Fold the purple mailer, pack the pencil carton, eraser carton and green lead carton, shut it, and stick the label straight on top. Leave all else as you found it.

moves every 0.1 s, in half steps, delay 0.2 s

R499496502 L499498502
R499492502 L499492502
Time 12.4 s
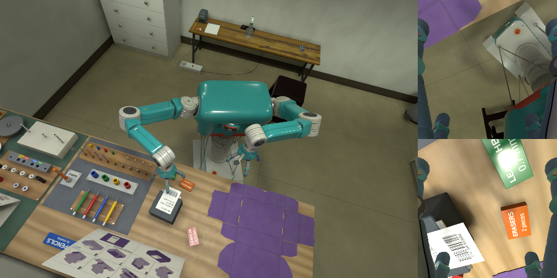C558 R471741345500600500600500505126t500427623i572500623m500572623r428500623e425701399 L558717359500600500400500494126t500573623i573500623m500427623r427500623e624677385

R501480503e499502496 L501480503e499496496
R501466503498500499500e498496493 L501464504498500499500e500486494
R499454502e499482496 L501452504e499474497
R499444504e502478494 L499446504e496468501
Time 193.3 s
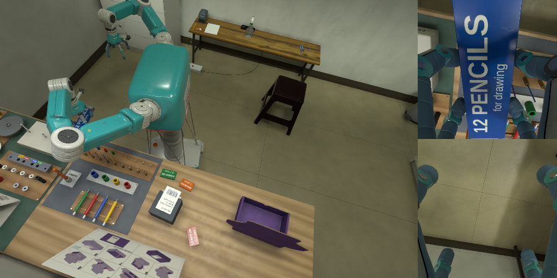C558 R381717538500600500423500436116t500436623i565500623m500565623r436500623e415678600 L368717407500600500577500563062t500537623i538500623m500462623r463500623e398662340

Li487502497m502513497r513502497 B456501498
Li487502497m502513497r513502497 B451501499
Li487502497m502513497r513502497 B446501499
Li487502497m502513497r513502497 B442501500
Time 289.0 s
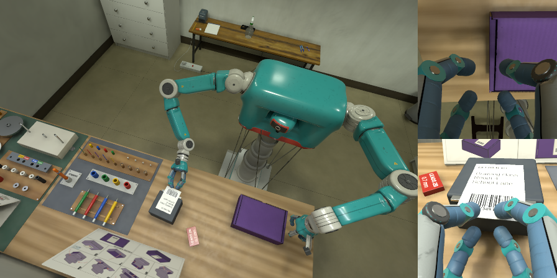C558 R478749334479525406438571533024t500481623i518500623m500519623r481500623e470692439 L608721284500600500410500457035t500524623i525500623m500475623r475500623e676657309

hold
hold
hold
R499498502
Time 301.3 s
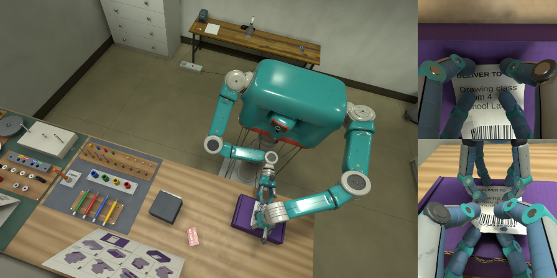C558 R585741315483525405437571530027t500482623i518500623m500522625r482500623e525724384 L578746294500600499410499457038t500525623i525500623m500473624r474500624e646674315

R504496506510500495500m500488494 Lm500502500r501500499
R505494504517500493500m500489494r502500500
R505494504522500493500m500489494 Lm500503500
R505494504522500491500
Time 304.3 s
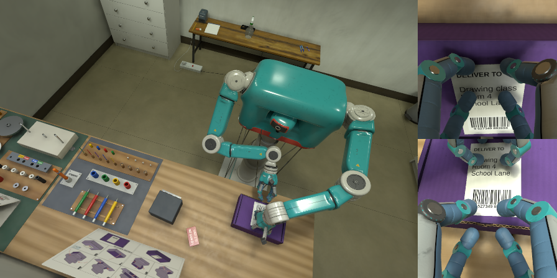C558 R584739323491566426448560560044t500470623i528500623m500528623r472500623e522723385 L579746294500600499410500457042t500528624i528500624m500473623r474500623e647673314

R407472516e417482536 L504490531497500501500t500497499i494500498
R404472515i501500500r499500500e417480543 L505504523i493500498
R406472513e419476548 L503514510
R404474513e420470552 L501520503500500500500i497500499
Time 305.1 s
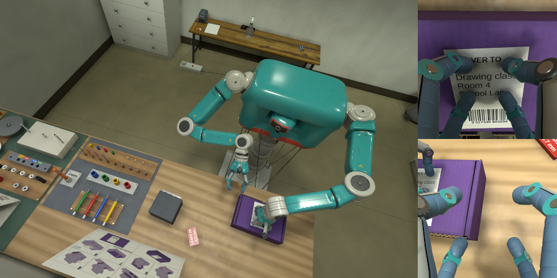C558 R545727330490566426448560561066t500460623i540500623m500540623r460500623e488712405 L579747298499600497410498456041t500527623i527500623m500473623r474500623e648673314

R480494502 L501494503i499500500
L501486503
L502478507
L509484533
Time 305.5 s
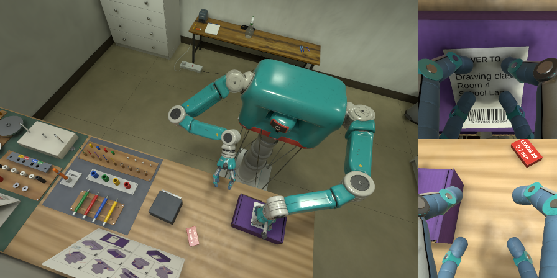C558 R535725331490566426448560561066t500460623i540500623m500540623r460500623e482708410 L580746298499600498410498457040t500526623i527500623m500473623r473500623e649672313

L517494553
L515506541
L507514517
L501520504
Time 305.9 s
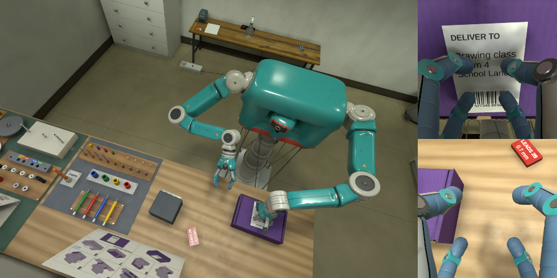C558 R535725332490566426448560561066t500460623i540500623m500540623r460500623e483708410 L582744305499600497410498457040t500526623i527500623m500473623r473500623e652670312

L500518500
hold
Lm500501500
L502502501t500501500
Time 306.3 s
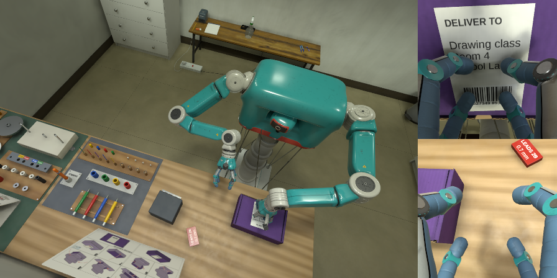C558 R535724332490566426448560561066t500460623i540500623m500540623r460500623e483708410 L582747306499600497410498457040t500526623i527500623m500473623r474500623e652672312

L502494501
L502484501
L501478504
R499496502 L506484519
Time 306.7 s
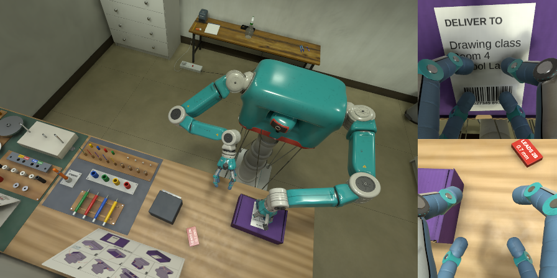C558 R535725331490566426448560561066t500460623i540500623m500540623r460500623e483708410 L582747306499600498410498457040t500527623i527500623m500473623r473500623e652671312

L509494533
L508506526
L505514510
L503518503
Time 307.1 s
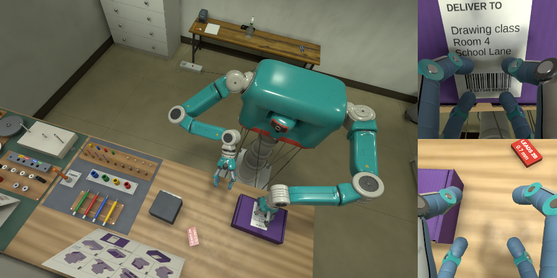C558 R535725331490566426448560561066t500460623i540500623m500540623r460500623e483708410 L584745310499600498410498457040t500527623i527500623m500473623r473500623e654670312

L502516501
L499510502
hold
L500508500500500500500t500499500
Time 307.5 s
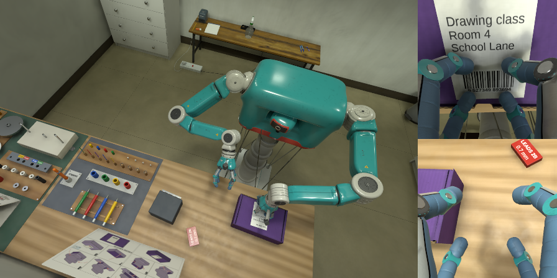C558 R535724332490566426448560561066t500460623i540500623m500540623r460500623e483708410 L584747311499600498410498457040t500527623i527500623m500473623r473500623e654671312

hold
Li500500501
Lm500500501
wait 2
L501494503t500509501i510500501m500490501r489500501
L501478503t500515500i519500500m500481500r481500500
L502452501t500514500r484500500
L506434500i509500499m500492499r492500499
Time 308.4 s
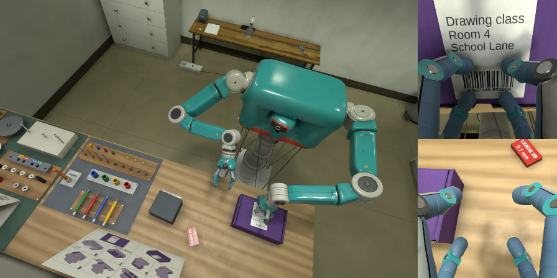C558 R535725331490566426448560561066t500460623i540500623m500540623r460500623e483708410 L584747311499600498410498457048t500531624i531500624m500469624r469500624e654670312

L528434493i501500500r499500500
L555442481m500501500
L578454472m500501500e575462491
L591464471
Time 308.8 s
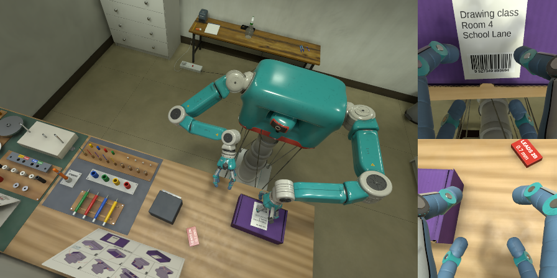C558 R535725332490566426448561561066t500460623i540500623m500540623r460500623e483708410 L588735310499600497410498457071t500542623i543500623m500458623r458500623e662662310

L595470470503500499500
L596468468
L596470468503502499500
L596470468
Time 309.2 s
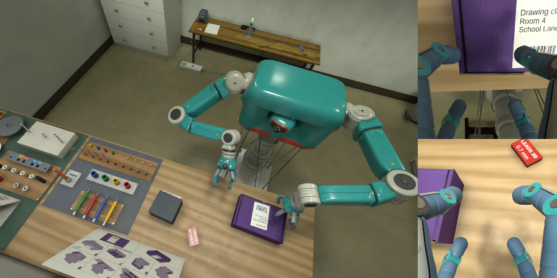C558 R535724331490566426448560561066t500460623i540500623m500540623r460500623e482709410 L607727303499600498410498456070t500542623i542500623m500458623r458500624e681656309

L595472470
L588472472501500498500
L555480481
hold
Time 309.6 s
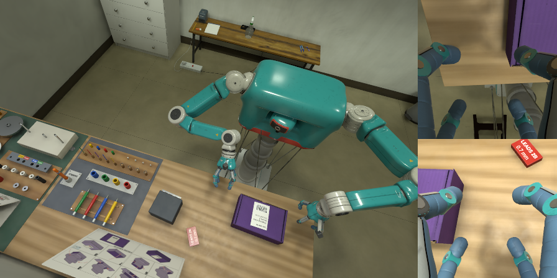C558 R535725331490566426448560561066t500460623i540500623m500540623r460500623e482709410 L627721295499600499410499457070t500542623i542500623m500458623r458500624e699653314

L500498500501500498500
hold
hold
hold
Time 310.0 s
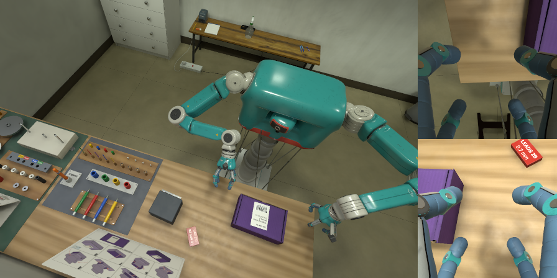C558 R535725331490566426448560561066t500460623i540500623m500540623r460500623e482709410 L632720293500600500410500457070t500542623i542500623m500458623r458500624e701653314

hold
hold
hold
hold
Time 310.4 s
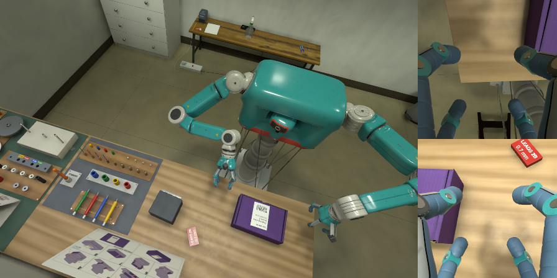C558 R535725331490566426448560561066t500460623i540500623m500540623r460500623e482709410 L632720294500600500410500457070t500542623i542500623m500458623r458500624e701653314

hold
hold
hold
hold
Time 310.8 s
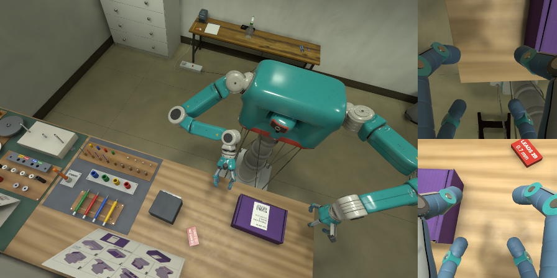C558 R535725331490566426448560561066t500460623i540500623m500540623r460500623e482709410 L632720294500600500410500457070t500542623i542500623m500458623r458500624e701653314

done
